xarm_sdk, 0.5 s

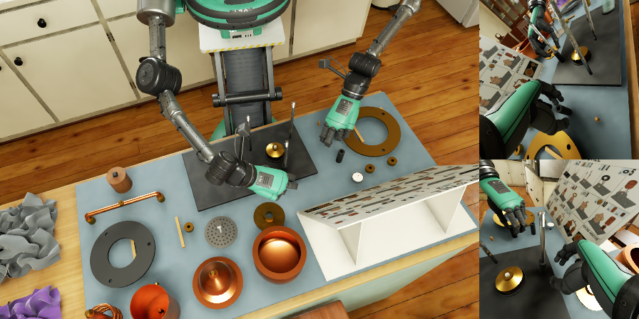R 547 53 67, -41 24 -88, 46 89 3, 30, tips 15 24 124, 23 70 125, 6 70 125, -10 40 66, -21 39 60. L 414 224 53, 0 1 -100, -80 61 1, 35, tips 15 -22 125, 24 -72 125, 6 -72 125, -10 -40 66, -22 -39 60. Base. Camera 997 -41 929, -52 -1 -85, 9 99 -7
right.set_servo_cartesian([546.9, 52.5, 67.1, 177.9, -28.4, 153.6])
right.set_gripper_position(269)
right.move_thumb(15.1, 24.3, 123.9)
right.move_index(23.3, 69.6, 125.3)
right.move_middle(6.3, 69.7, 124.9)
right.move_ring(-9.8, 40.2, 66.0)
right.move_little(-21.5, 38.9, 59.5)
left.set_servo_cartesian([414.5, 224.3, 53.4, 179.5, 0.3, -127.3])
left.set_gripper_position(314)
left.move_thumb(15.1, -21.7, 124.5)
left.move_index(23.6, -72.2, 125.4)
left.move_middle(6.0, -71.9, 125.2)
left.move_ring(-9.8, -40.0, 66.1)
left.move_little(-21.6, -38.5, 59.7)
base.move(0.0, 0.0, 0.0)

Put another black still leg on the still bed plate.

right.set_servo_cartesian([546.7, 52.7, 67.1, 177.9, -28.4, 153.6])
right.set_gripper_position(268)
right.move_thumb(15.3, 23.7, 123.9)
right.move_index(23.3, 69.5, 125.3)
right.move_middle(6.3, 69.8, 124.8)
right.move_ring(-9.8, 40.3, 66.0)
right.move_little(-21.3, 38.9, 59.5)
left.set_servo_cartesian([414.3, 224.4, 48.3, 179.6, 0.3, -127.3])
left.set_gripper_position(312)
left.move_thumb(15.3, -21.6, 124.6)
left.move_index(23.7, -72.4, 124.6)
left.move_middle(6.0, -71.9, 125.3)
left.move_ring(-9.8, -40.1, 65.4)
left.move_little(-21.4, -38.5, 59.7)
